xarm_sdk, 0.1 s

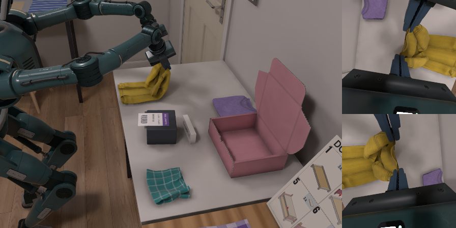R 667 -45 153, 39 32 -87, 91 1 41, 3. L 669 43 167, 37 -33 -87, -92 0 -40, 2. Base. Camera 385 -1210 830, 20 76 -61, 97 -23 3
right.set_servo_cartesian([667.3, -45.5, 152.6, 154.7, -16.6, 98.2])
right.set_gripper_position(25)
left.set_servo_cartesian([668.6, 42.8, 166.9, -155.4, -17.7, -97.8])
left.set_gripper_position(17)
base.move(0.0, 0.0, 0.0)

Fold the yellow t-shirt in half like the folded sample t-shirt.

right.set_servo_cartesian([659.2, -45.9, 153.6, 154.5, -16.5, 98.2])
right.set_gripper_position(47)
left.set_servo_cartesian([660.5, 42.4, 168.9, -155.3, -17.8, -97.8])
left.set_gripper_position(15)
